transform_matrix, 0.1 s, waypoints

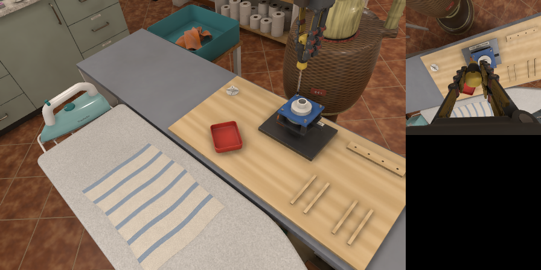R 475 -49 291, 0 0 -100, 59 81 0, 30. Camera 1192 33 747, -56 -35 -75, -41 90 -12
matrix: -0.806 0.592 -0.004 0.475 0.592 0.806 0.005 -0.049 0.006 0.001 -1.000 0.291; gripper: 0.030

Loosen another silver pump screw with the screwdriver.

matrix: 0.049 0.999 -0.004 0.475 0.999 -0.049 0.008 -0.049 0.007 -0.005 -1.000 0.292; gripper: 0.022
